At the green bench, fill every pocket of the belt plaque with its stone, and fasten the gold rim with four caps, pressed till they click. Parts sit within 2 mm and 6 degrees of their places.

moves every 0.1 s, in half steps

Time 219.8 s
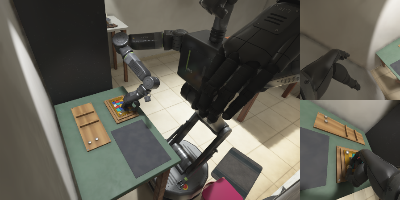C541 R481682440496600500400496498003t518533606i518559608m507545563r490543556l478542551e465608500 L533543310500600500585500552096t515512623i521394624m504394625r487393622l472396602e612539349

R500504502
R500500502
R500496502
R500496502
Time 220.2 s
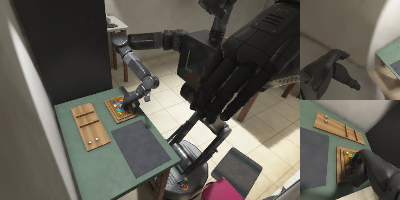C541 R481681440497600500400497498003t517533607i518558609m507545563r490543556l478542551e465607500 L533543310500600500585500552096t515512623i521394624m504394625r487393622l472396602e611539349

R500496502
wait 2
Rt501510495i502490494
R501500502t500501500i500499500
Rt500499500i500501500
Rt500498500i500502500
Rt500497500i500503499
Rt500496500i499503500
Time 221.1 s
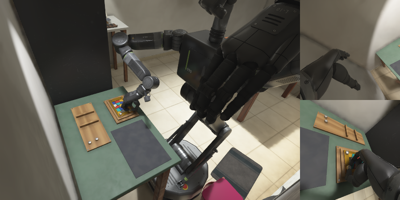C541 R481681440497600500400497498006t517531607i518560609m507545563r490543556l478542551e465607500 L533543310500600500585500552096t515512623i521394624m504394625r487393622l472396602e611539349

Ri499505500m500499504r500499502l500499501
Rt500499500i499504500m500498507r500498506l501498505
Ri500503499m500499509l500499504
R500498502i500501499r500499503l500499503
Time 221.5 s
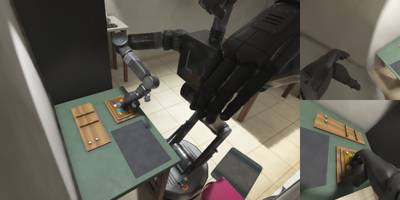C541 R481681440497600500400497498009t517529607i517564609m507543569r490541561l479540555e465607500 L533543310500600500585500552096t515512623i521394624m504394625r487393622l472396602e611539349

R500494502i500500499m499501504r500500502l500500502
R498488500m499500503r500500502
R492482492
R481478477m500500501r500500502l500500502
